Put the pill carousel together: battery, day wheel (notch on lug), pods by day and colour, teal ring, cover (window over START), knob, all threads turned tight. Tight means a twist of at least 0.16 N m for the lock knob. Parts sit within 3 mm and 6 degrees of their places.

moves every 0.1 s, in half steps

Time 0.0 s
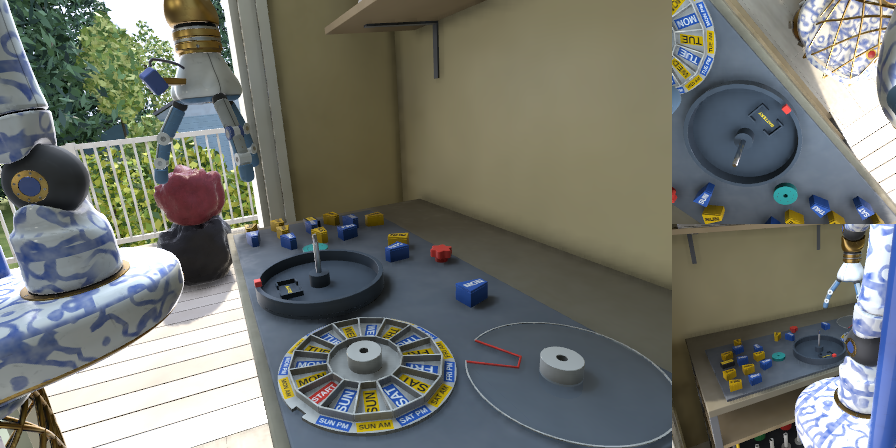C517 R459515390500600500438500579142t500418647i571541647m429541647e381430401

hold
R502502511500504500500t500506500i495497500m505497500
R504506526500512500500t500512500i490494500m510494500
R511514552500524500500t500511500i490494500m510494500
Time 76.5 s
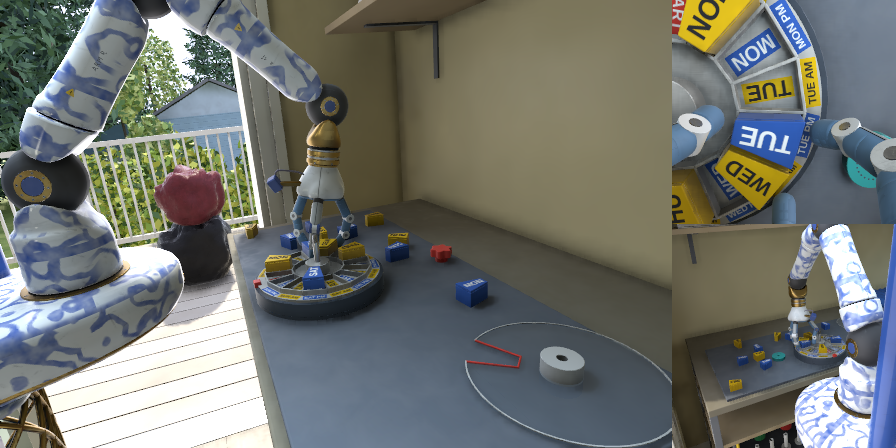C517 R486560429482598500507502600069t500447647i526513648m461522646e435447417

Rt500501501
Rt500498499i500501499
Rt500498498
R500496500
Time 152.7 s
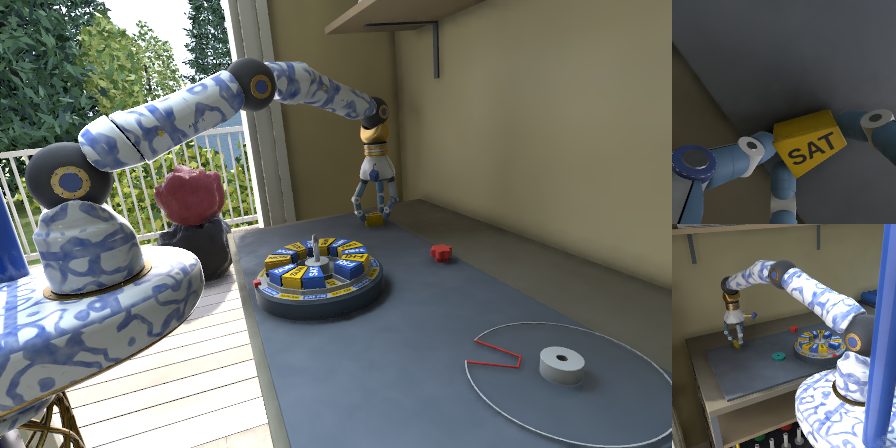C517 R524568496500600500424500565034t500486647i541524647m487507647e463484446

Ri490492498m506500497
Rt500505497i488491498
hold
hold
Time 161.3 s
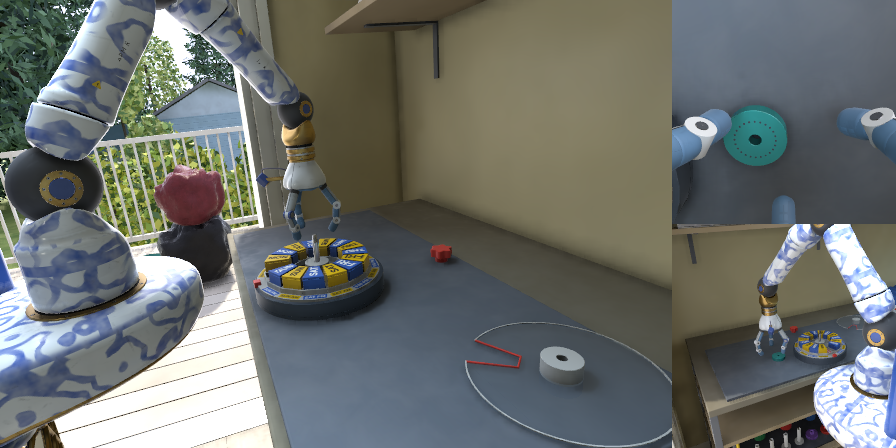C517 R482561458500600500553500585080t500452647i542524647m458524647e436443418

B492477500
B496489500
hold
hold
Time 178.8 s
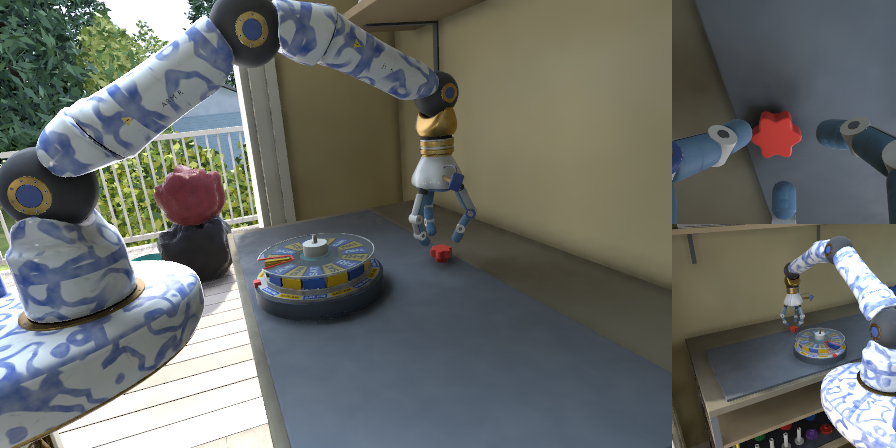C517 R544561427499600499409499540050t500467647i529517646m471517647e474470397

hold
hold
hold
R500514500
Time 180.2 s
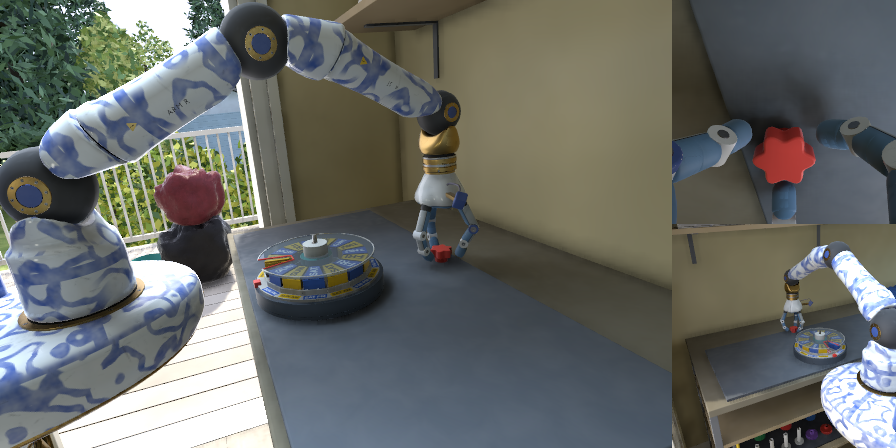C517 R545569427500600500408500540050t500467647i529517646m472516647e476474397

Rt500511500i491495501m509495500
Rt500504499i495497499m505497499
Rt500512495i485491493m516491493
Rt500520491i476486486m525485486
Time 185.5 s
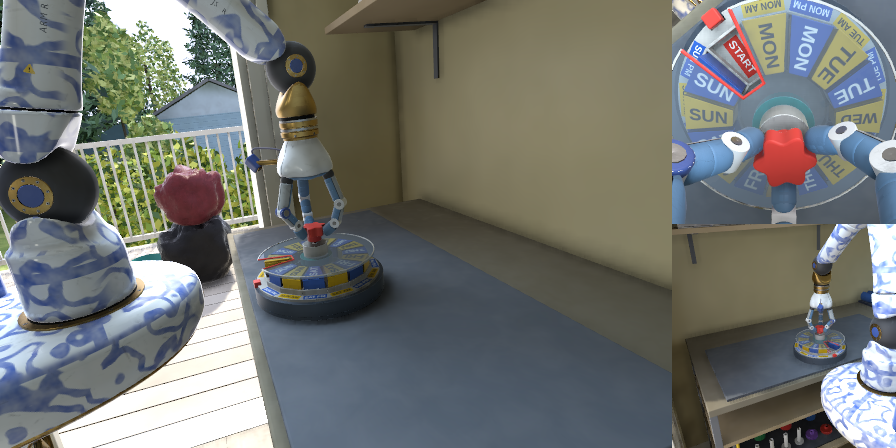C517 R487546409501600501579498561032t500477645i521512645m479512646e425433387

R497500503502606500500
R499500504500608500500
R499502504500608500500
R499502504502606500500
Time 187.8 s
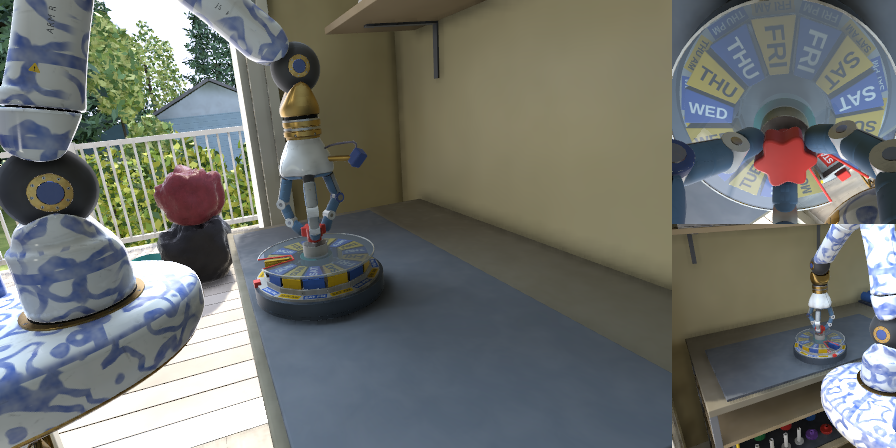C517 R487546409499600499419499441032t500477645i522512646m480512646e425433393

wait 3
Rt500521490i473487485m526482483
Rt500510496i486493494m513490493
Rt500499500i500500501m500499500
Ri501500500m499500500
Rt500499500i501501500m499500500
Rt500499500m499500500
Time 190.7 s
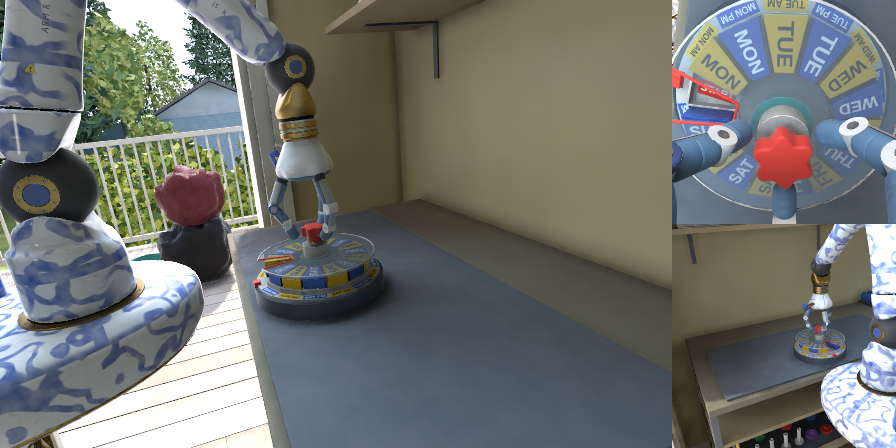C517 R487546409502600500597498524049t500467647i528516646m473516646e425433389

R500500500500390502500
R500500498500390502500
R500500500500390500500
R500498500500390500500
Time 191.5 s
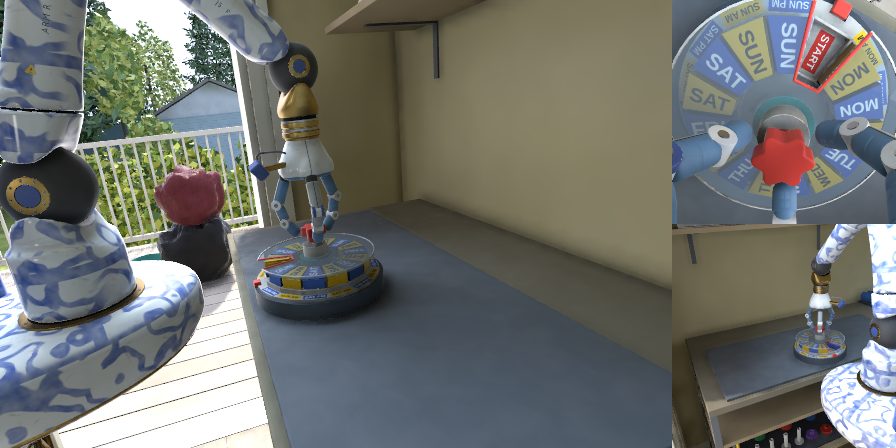C517 R487546409500600501464499593049t500467647i528516646m473516646e426433386

R500500498500390502500
R500500498500390500500e507502487
R500500500500392500500
R500500500500420500500
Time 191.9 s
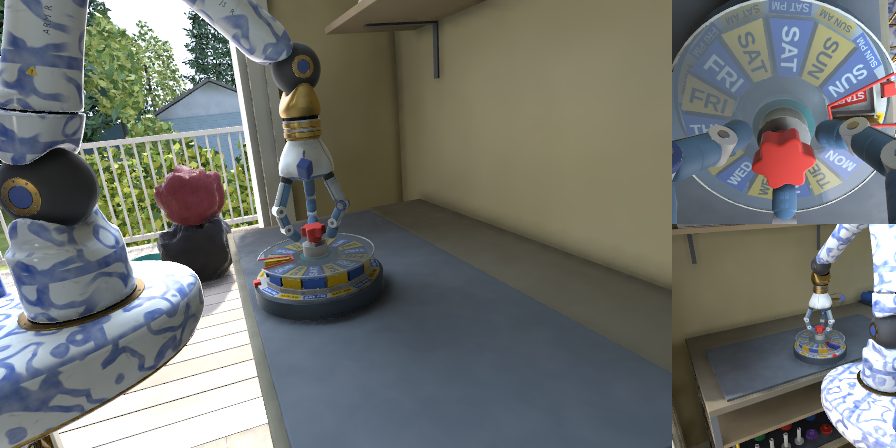C517 R487546409498600500408498538049t500467647i528516646m473516646e428433384

R500500500500464500500
hold
hold
Rt500504500i497499500m502499500
Rt500509500i492496500m507496500
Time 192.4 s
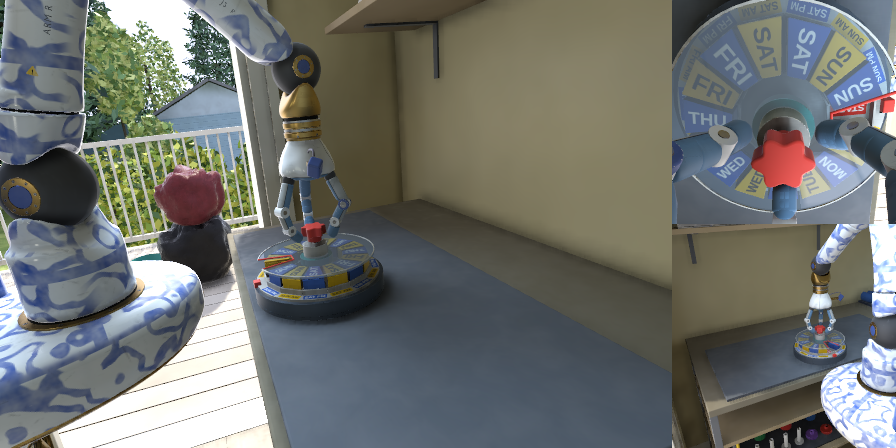C517 R487546409498600500405498530049t500467647i528516646m473516646e428433384

Rt500503499i496498499m503498499
Rt500511496i486491495m514492495
Rt500501500i497498500m499500500
Rt500502500i498499500m502499500
Rt500511496i486492494m514492494
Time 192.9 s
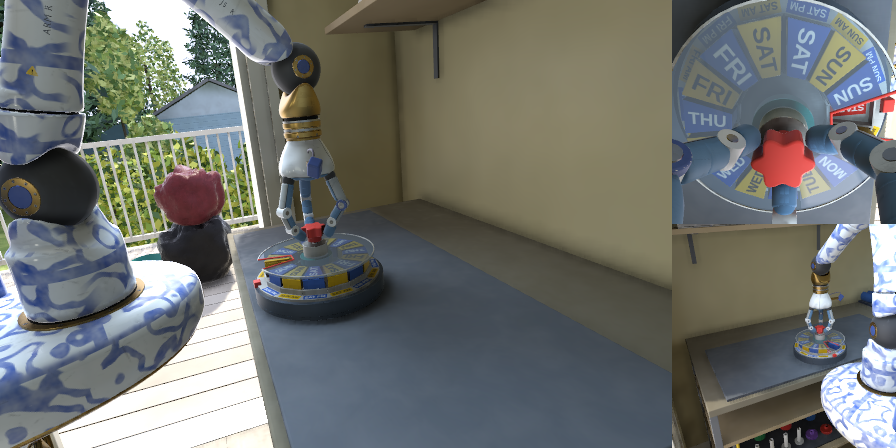C517 R487546409498600500405498530036t500474646i522513646m477514646e428433384

Rt500520491i476486486m524486487
R500500500500506500500t500516493i480489489m520488490
R500498502500530500500m518488490
R500498502500560500500i481490490
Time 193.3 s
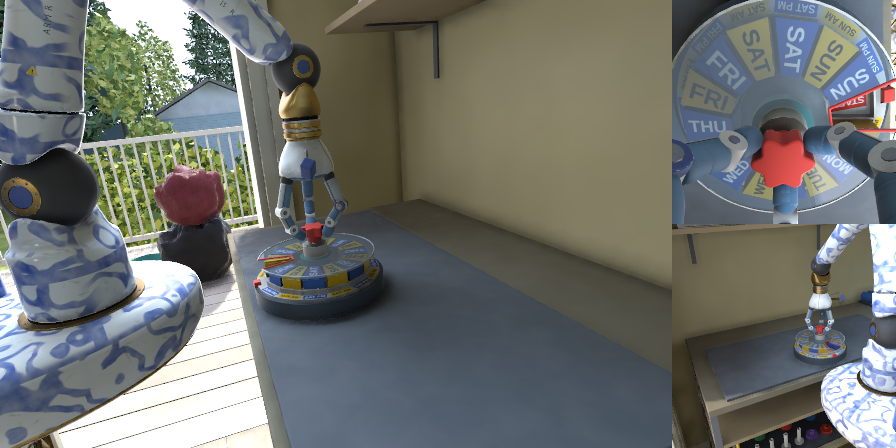C517 R487546409498600500411498546033t500475646i521511645m479513645e428433384

R500498502500586500500
R500498502500602500500t500517492i478489488m521486488
R500498502500608500500t500520491i475487486m523484486
R500498502500610500500t500522489i473486483m526483484
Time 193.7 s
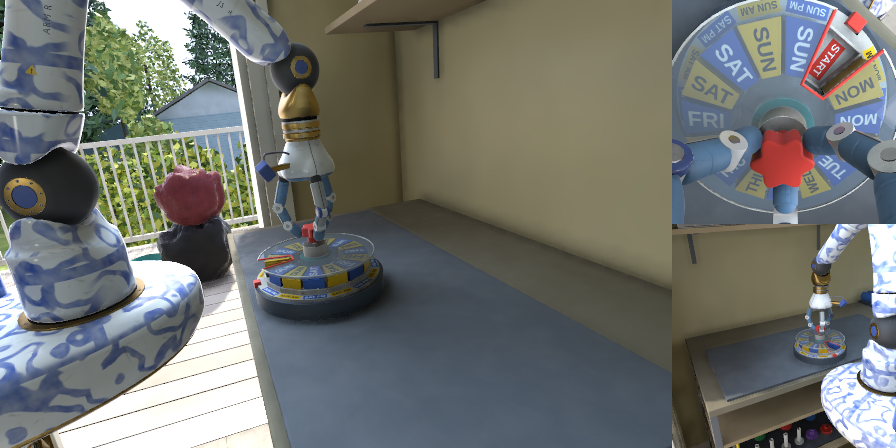C517 R487546409499600501459499591033t500475646i520511645m479513645e427433385

R500498502500610500500
R500498502500610500500
R500498502502610500500i474487484m525482484
R500498502502610500500
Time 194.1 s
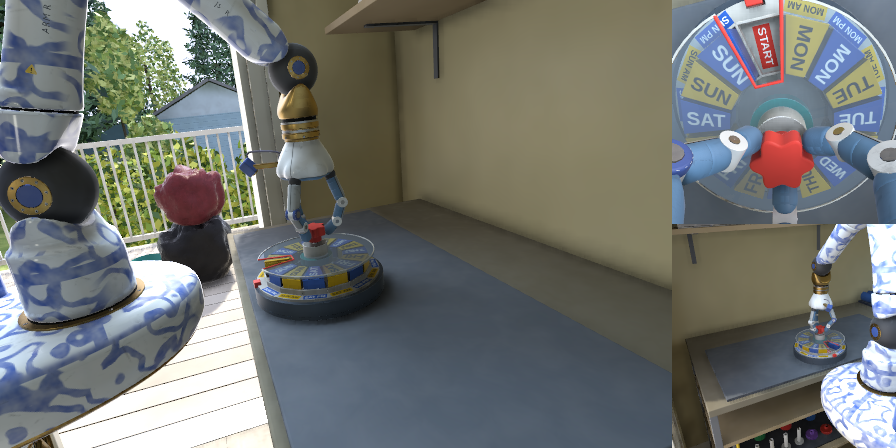C517 R487547409500600502541499591032t500475646i520511645m479513645e426433387

R500498502500610500500
R500498502500610500500
R500498500502610500500
R500498500502610500500
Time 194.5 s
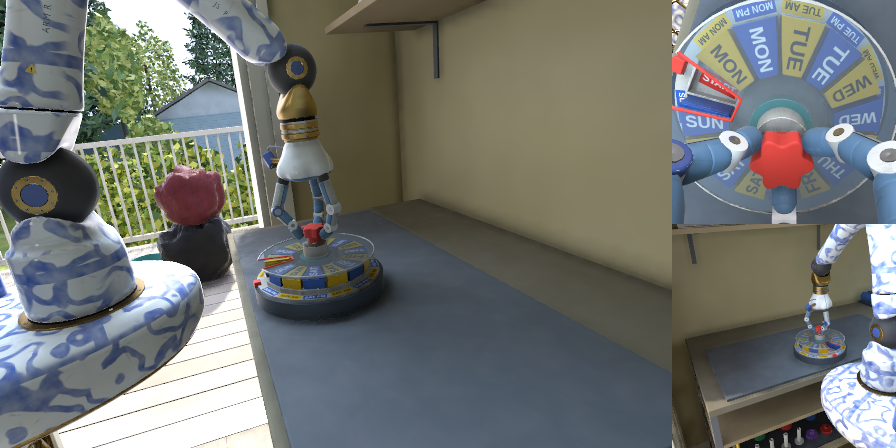C517 R487547409501600501598499519032t500475645i519512645m478513645e426433388

R500498500500610502500
R500498502500610502500
R500498502500610500500
R500498500500610500500m527482483
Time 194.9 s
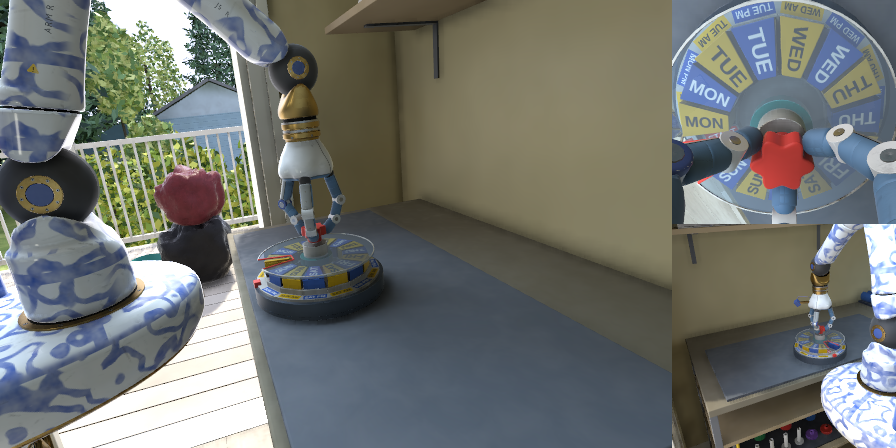C517 R488547409501600500585499447032t500476645i519512645m478513645e426433390

R500498500502610500500
R500498502502610500500
R498498502500610500500
R500498502500610500500
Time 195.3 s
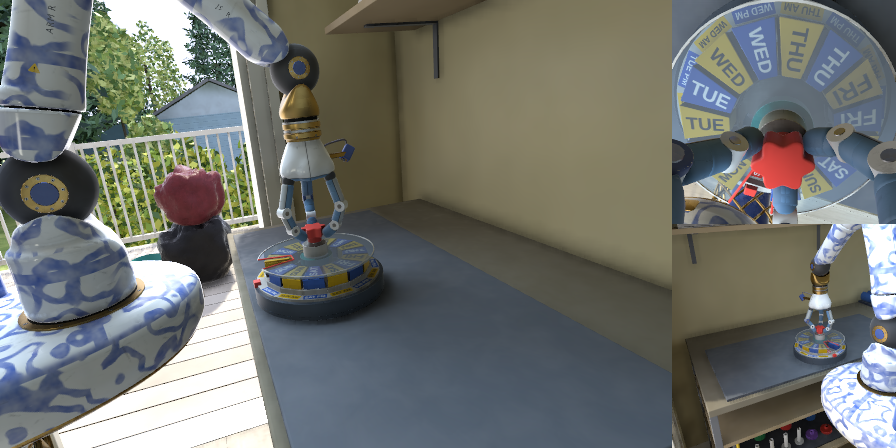C517 R488547409500600499507499400032t500476645i520512645m479514645e426433391

R500498502500610500500
R500498502500610500500
R500498502500610500500
R500498502500600500500
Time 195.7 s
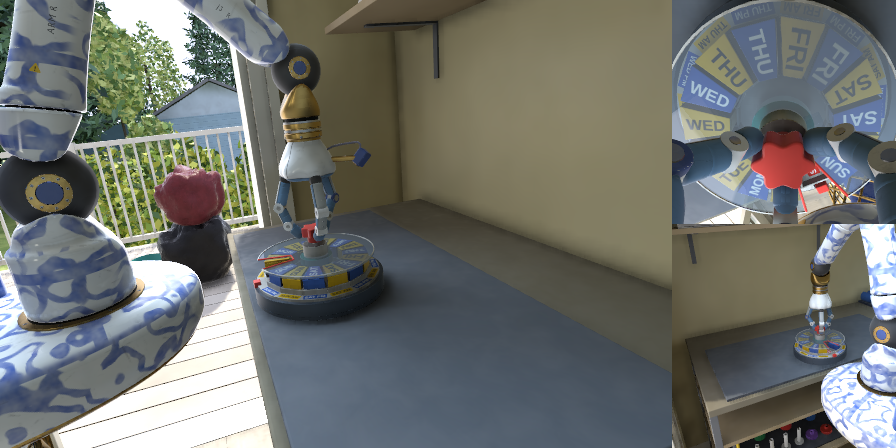C517 R488547409499600499438499422032t500476645i520512645m479514645e426433393

R499498504500558500500t500521490i474486484m526480482
R499498504500518500500
hold
hold
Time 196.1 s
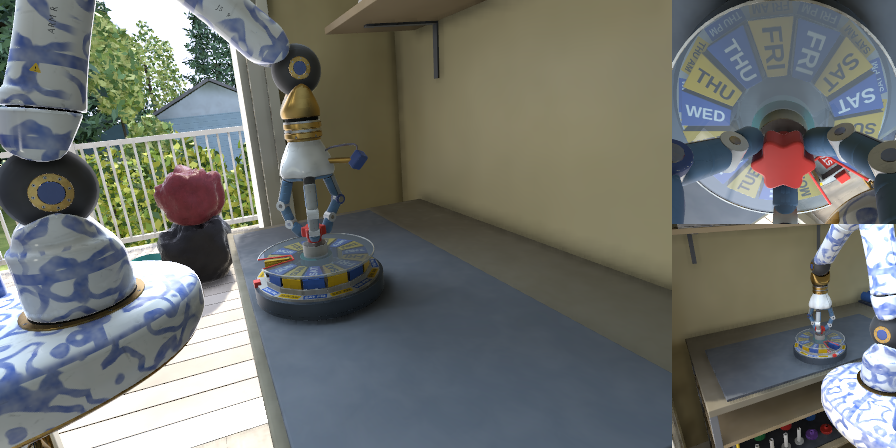C517 R488547409499600499419499441032t500476645i520512645m479513645e426433394

R500500500500500500500
hold
hold
hold
R500500500500500500500
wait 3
Rt500519491i476488486m524483485
Rt500509497i488494495m511491495
Rt500499500i500500501m500500501
Ri501500500m499500500
Rt500499500i501501500m499501500
Rt500499499i501501499m499501499
Rt500497500i502502500m498501500
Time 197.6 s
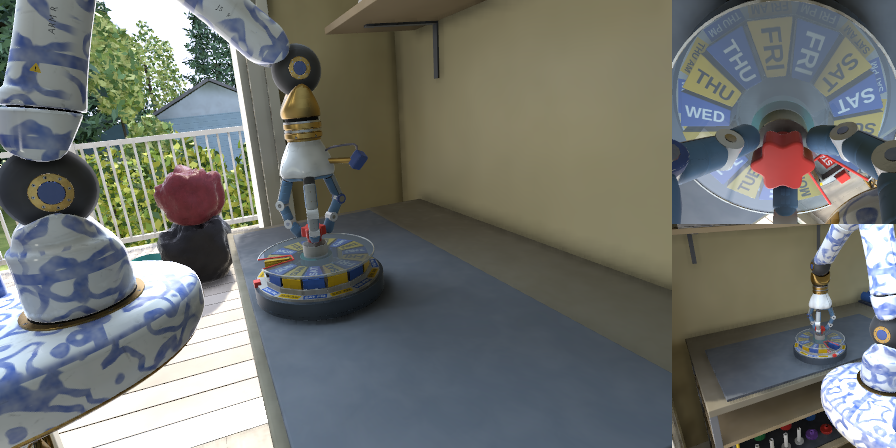C517 R488547409499600499419498442038t500473645i522513646m476515646e426433394

Rt500497500i503501500m497501500
Rt500498500i503502500m498501500
Rt500498500i503502500m498501500
Rt500498501i503501501m498500501
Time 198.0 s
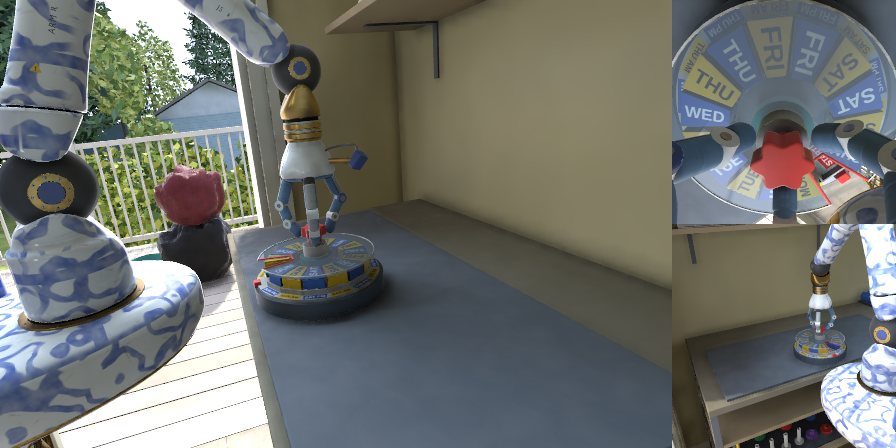C517 R488547408499600499419498442045t500470645i526515646m474516646e426433394

R500498502500478500500t500498501i503501501m498500501
R499498504500450500500
R499498504500424500500
R500498502500406500500
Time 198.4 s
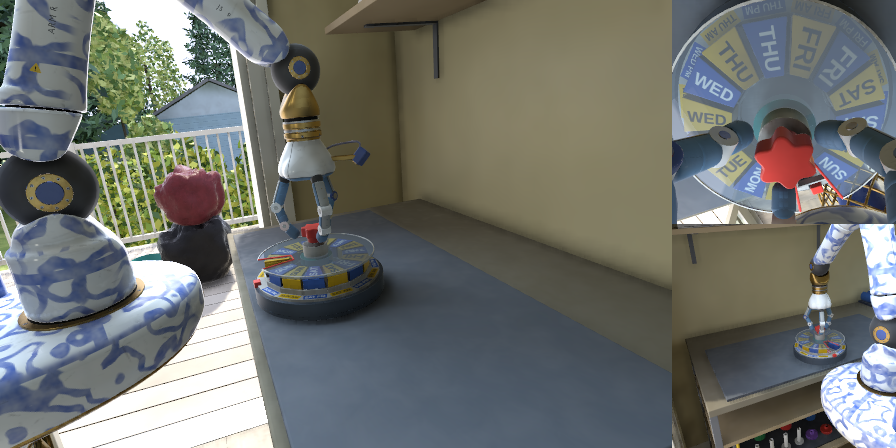C517 R487547409499600498452498412048t500468646i528516647m472516647e426433393

R500498502502396500500
R500500500502394500500
R498500500500392500500
R498500500500392500500
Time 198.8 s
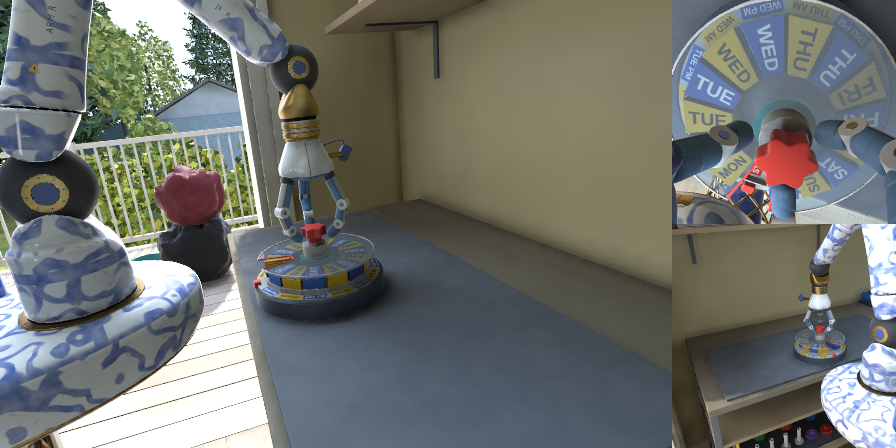C517 R487547409500600499522499402048t500468646i528516647m472516647e426433391

R500500500500394500500
R502500500500394500500
R500498500500392500500
R500498498500392500500
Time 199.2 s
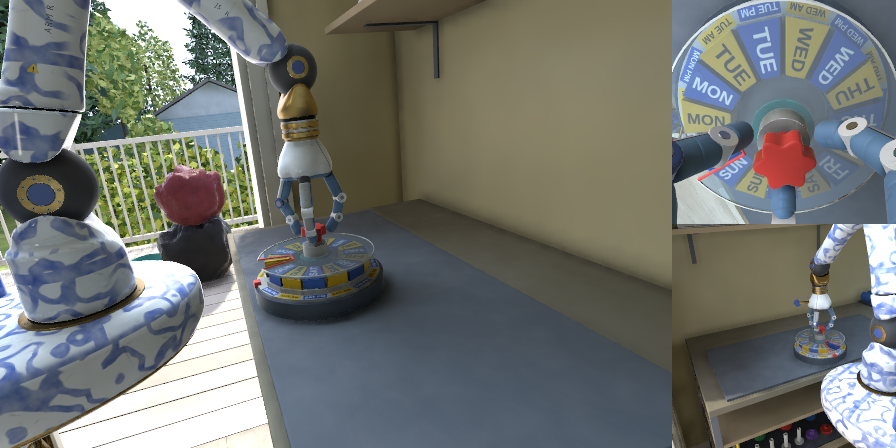C517 R487546409501600499591499459048t500468646i528516647m472516647e425433390

R500500500500392500500
R500502500500392500500
R500500500500394500500
R500498500500394500500
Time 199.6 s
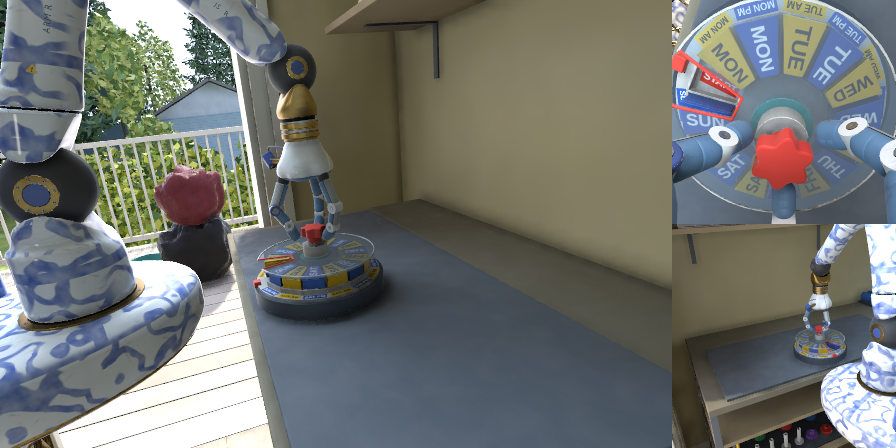C517 R487546409501600500592499539048t500468646i528516647m472516647e426433389

R500500500500392502500
R498500498498392502500
R500500498500394500500
R500500500500394500500
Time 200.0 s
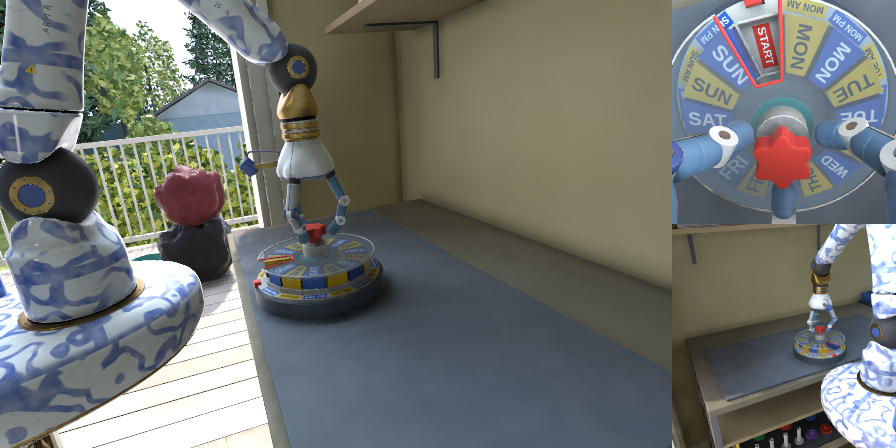C517 R487547409500600501533499594048t500468646i528516647m472516647e426433388

R500500500500392500500
R500500500500392500500
R500500500500394500500
R500500500500394500500
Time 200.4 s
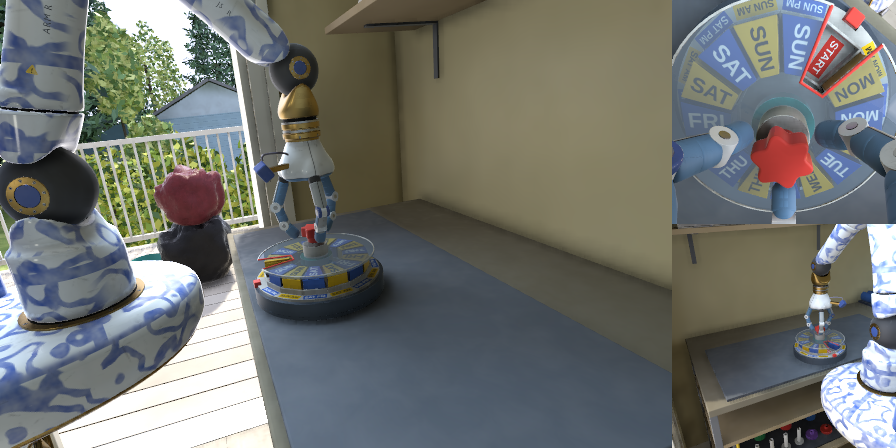C517 R487547409500600501453499588048t500468646i528516647m472516647e427433386

R500498500498392500500
R500498500498394500500
R500500500500426500500
R500500500500470500500
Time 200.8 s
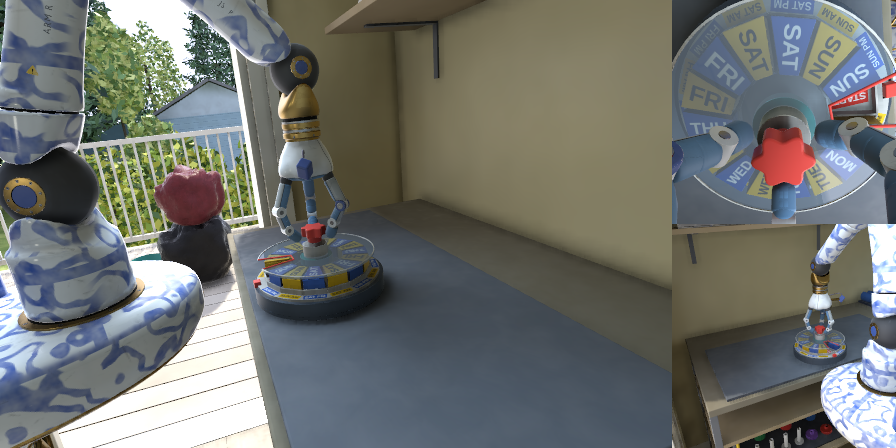C517 R487547409499600500410499544048t500468646i528516647m472516647e428433385

hold
hold
Ri499500500m501500500
Rt500504500i496498500m504498500
hold
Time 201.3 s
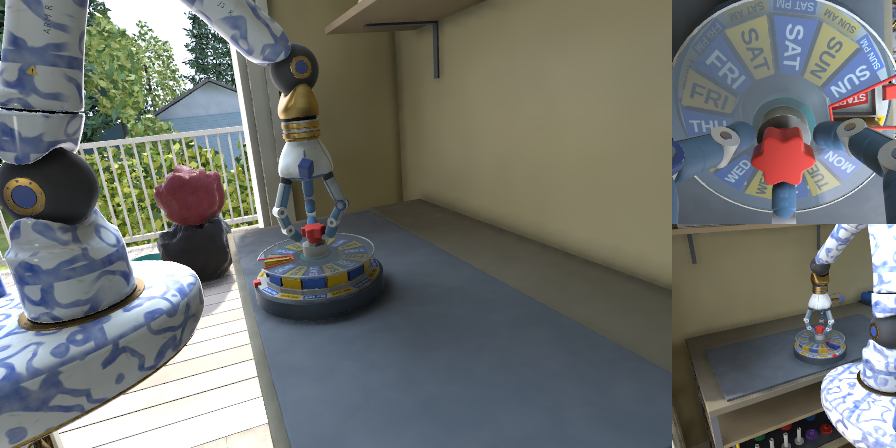C517 R487547409500600500409500542044t500470646i526515647m474515647e427433385

Rt500504500i496497500m504497500
Rt500504500i496497500m504497500
Rt500504500i496498500m504498500
Rt500502499i498499499m502499499
R500500500t500509496i488493494m512493494
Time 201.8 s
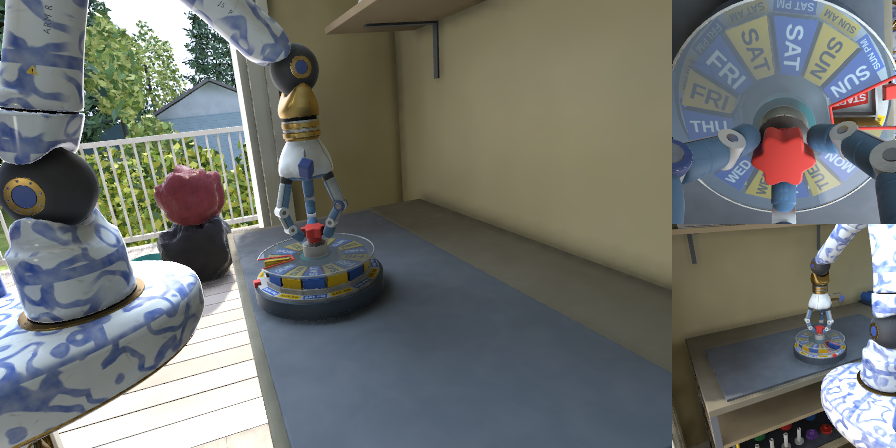C517 R487546409500600500409500542036t500473646i523513647m478512646e427433385

Rt500517492i478487488m521488488
Rt500520491i476485486m524486486
Rt500516493i480488489m519489490
R500498500500520500500
R500498500500546500500
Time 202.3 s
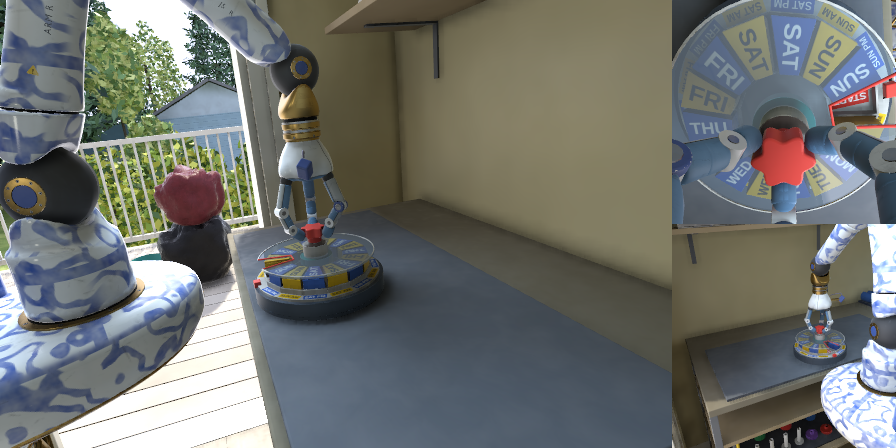C517 R487547409500600500410500544033t500474646i521513646m480512645e428433386

R500498500502574500500
R500498500502596500500
R500498500500604500500t500518492i478487488m520488489
R500498500500606500500t500520491i475485486m523486487
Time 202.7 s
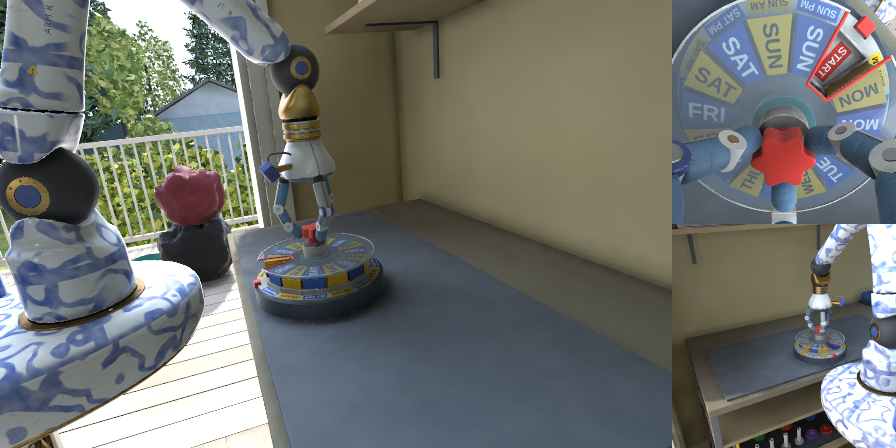C517 R487547409500600501452499588033t500474646i521512646m480512645e427433387

R500498500500608500500t500523489i473483483m526484484
R500498500500608500500
R500498500502608500500
R500498500502608500500i472485483
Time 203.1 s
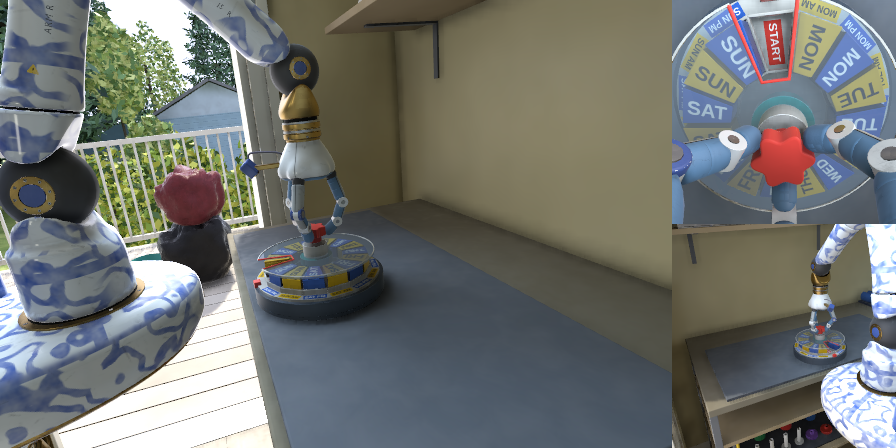C517 R488547409500600501542499591032t500475646i521511646m480512645e427433388

R500498500500606500500
R500498502500608500500
R500498502502608500500
R500498500502606500500
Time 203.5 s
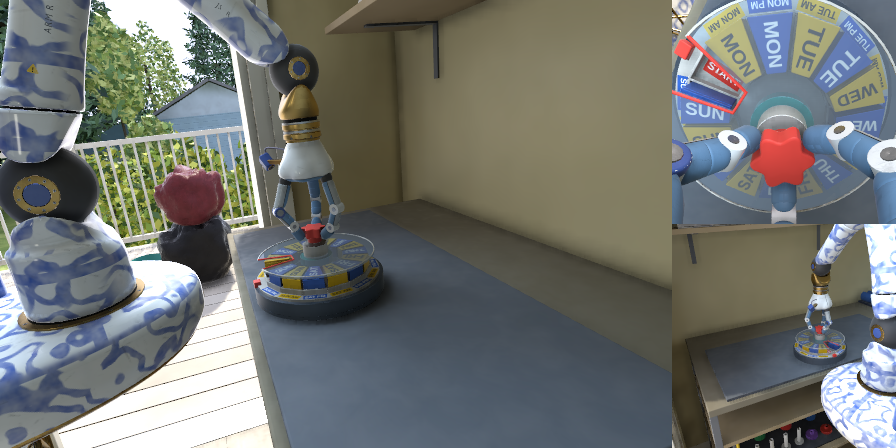C517 R488547409500600501595499531032t500475646i521511646m480511645e426433389

R500498502500606500500
R500498502500608500500
R500498502500608500500
R500498502502608500500
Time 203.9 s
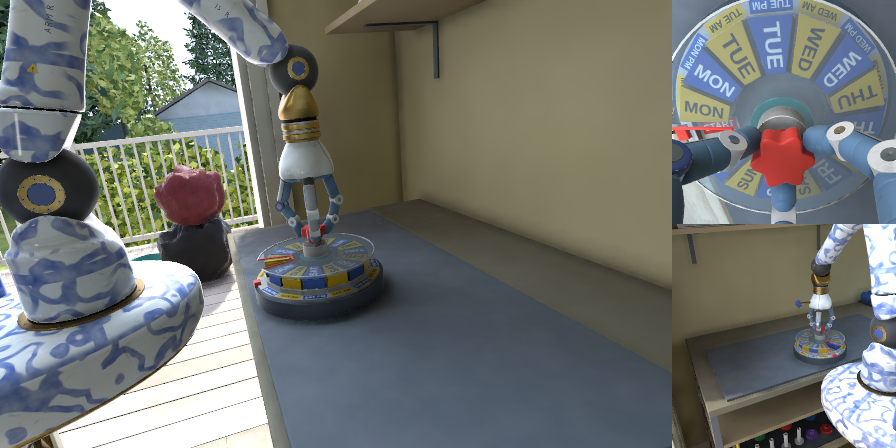C517 R488547409500600500587499451032t500475645i521511646m480512646e426433391

R500498502502608500500m526483483
R500498502500606500500
R500498502500606500500
R500498502500608500500
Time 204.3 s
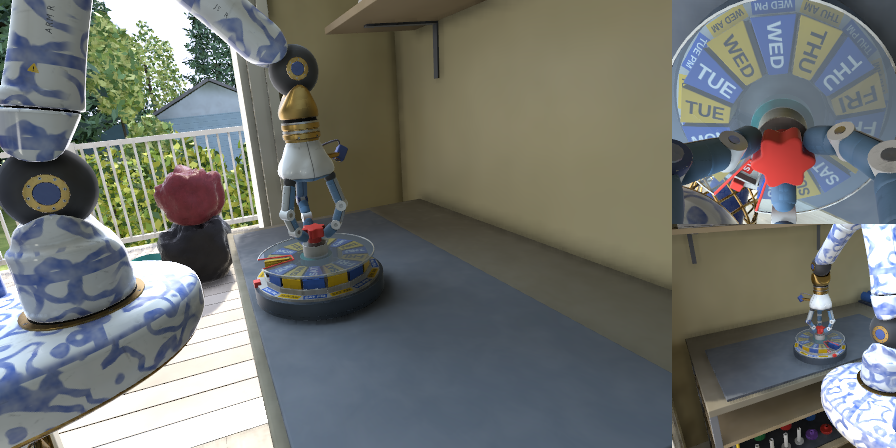C517 R487547409500600500533500406032t500475645i521512646m480512645e425433392

R500498502500608500500
R500498502500606500500
R502498502500606500500
R501498504500606500500
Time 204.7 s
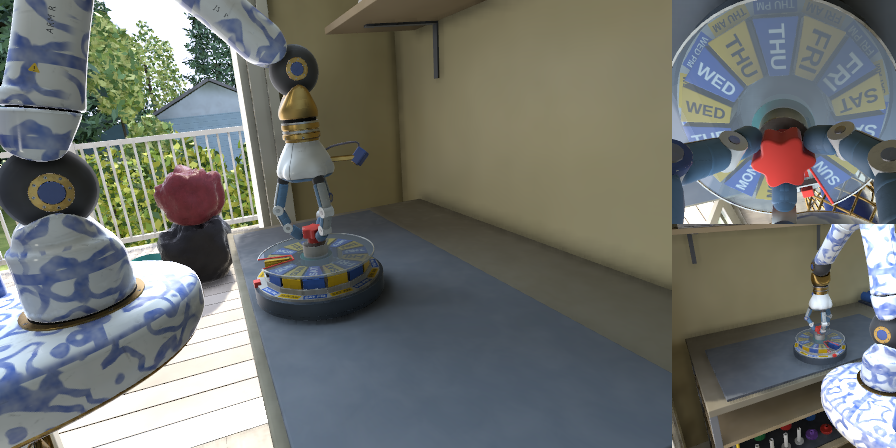C517 R487547409500600499444499417032t500475645i521512646m480512646e425433393

R502498502500574500500
R500498502500530500500
hold
Rm524482483
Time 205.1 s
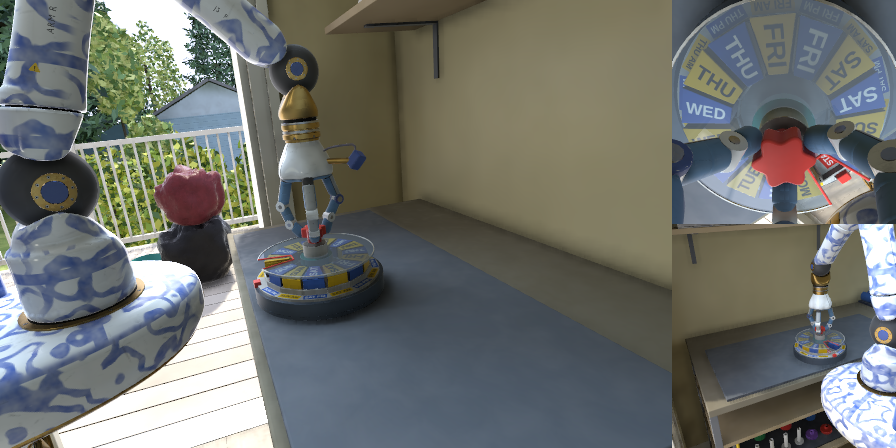C517 R487547409500600499420499441032t500475646i521512646m480512645e425433394

Rt500520491i474486485m523484486
Rt500509497i487493495m511492495
Rt500499500i500500501m500500501
Ri501500500m499500500
Rt500499499i500501499m499500499
Rt500498500i500501499m498500499
Rt500497500i502501499m497502500
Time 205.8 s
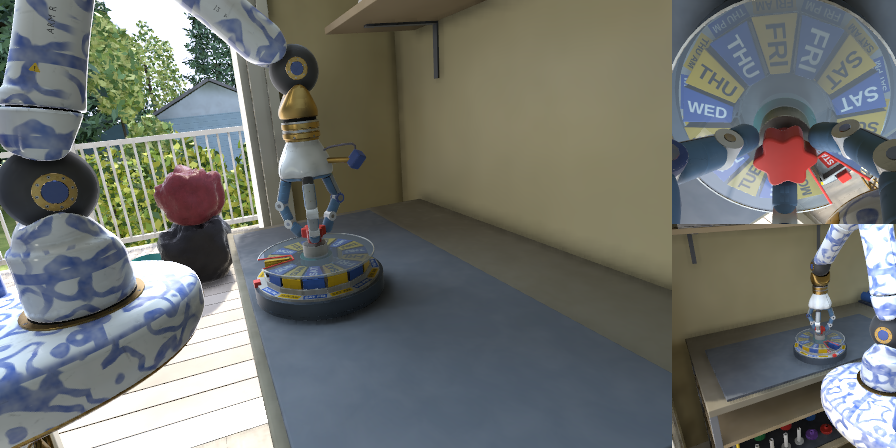C517 R487547409500600499420500440038t500473646i524513646m478513646e425433394

Rt500497500i502501499m497502500
Rt500499500
Rt500499500i502501500m497501500
Rt500499501i502502501m497501501
R502500500500480500500t500498501
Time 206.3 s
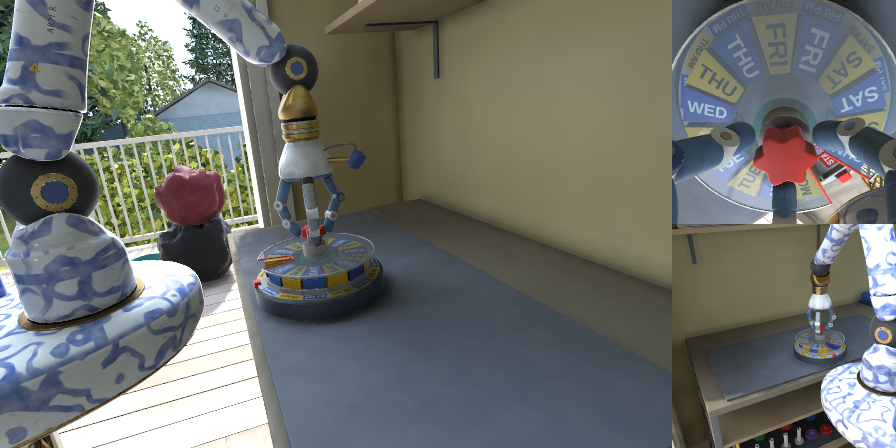C517 R487547409500600499420500440045t500470646i527515646m474515646e425433394

R502500498500452500500m498501501
R500500498500424500500t500499500
R500498500500404500500
R500498500500394500500m499500500
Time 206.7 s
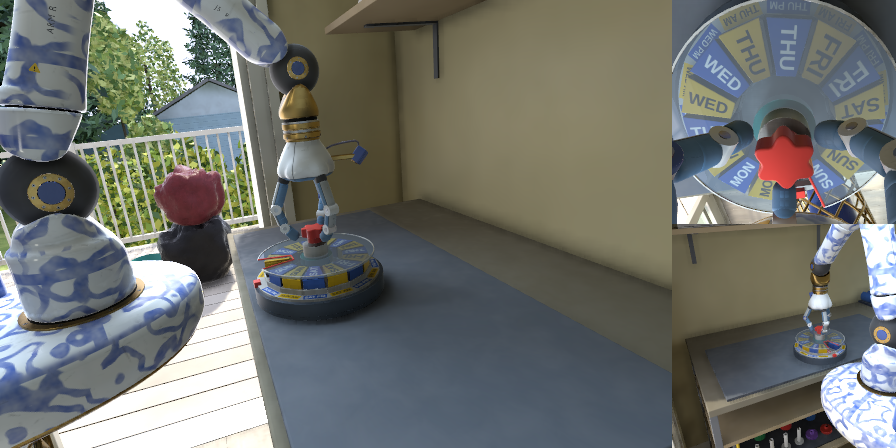C517 R487547409500600499462499407048t500468646i528516646m473516647e425433393

R500500500500392500500
R500500500500392500500
R500500500500390500500
R500500500500390500500e505500487
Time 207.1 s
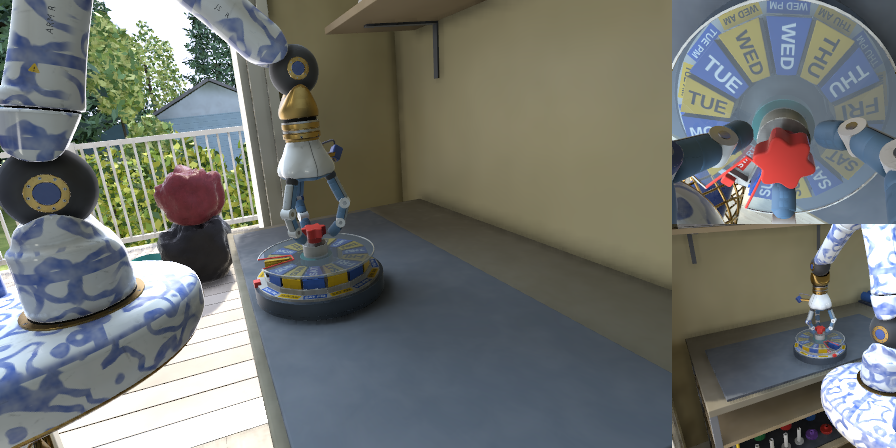C517 R487547409500600499553499415048t500468646i528516646m472516647e425433392

R500500500500390500500
R500498500500390500500
R500498500500392500500
R500500500500392502500
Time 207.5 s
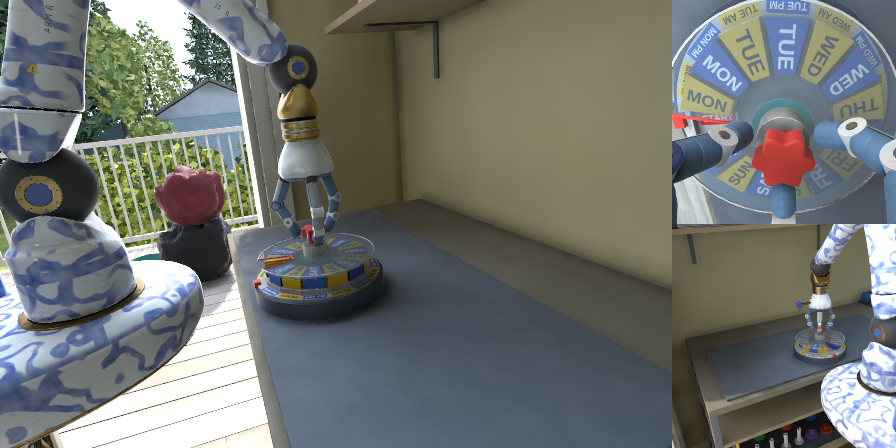C517 R487547409501600500596499473048t500468646i528516646m472516647e426433389

R500500500498390502500
R500500500500390500500
R500500500500390500500
R500500498500392500500
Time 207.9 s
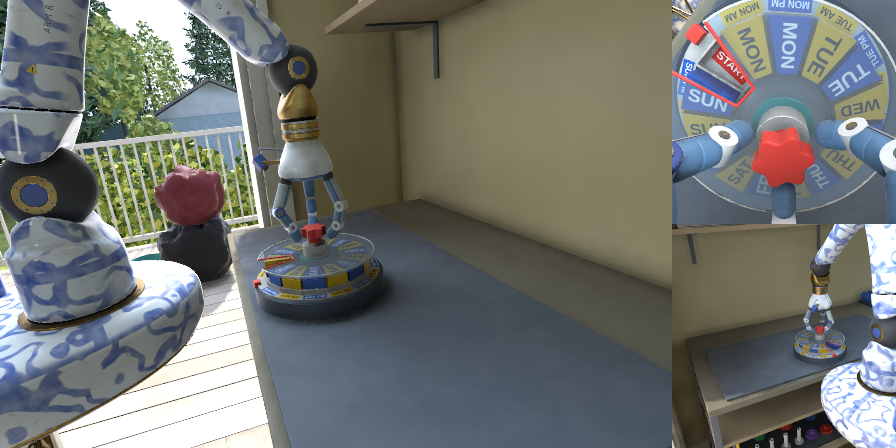C517 R487547409501600500577500563048t500468646i528516646m472516647e426433388

R500500498500392500500
R500500500500390500500
R500500500498390500500
R500500500498390500500
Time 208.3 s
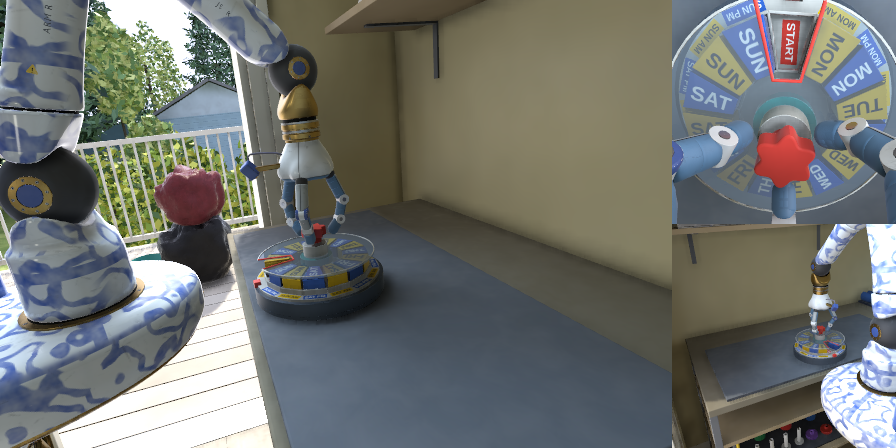C517 R488547409501600500504500600048t500468646i528516646m472516647e427433387

R500500500500390502500
R500500500500392502500
R500500500500392500500
R500498500500390500500
